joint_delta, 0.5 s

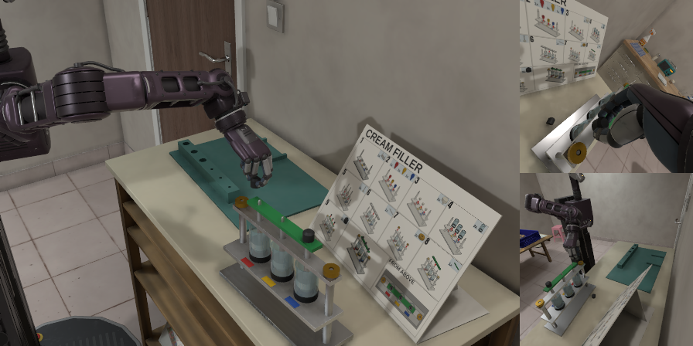R joints 138 55 -147 94 78 -74 93, 519 -412 259, -1 1 -100, 49 -87 -1, 15, tips 13 25 104, 20 52 105, 5 53 105, -8 34 48, -18 34 44. Torso joints 704. Base. Camera 204 -1329 862, 28 81 -52, 94 -34 -1

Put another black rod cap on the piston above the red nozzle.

R503547517459479494433485t502514496i499492497m500494498r500500500l500500500 T501 B500500500
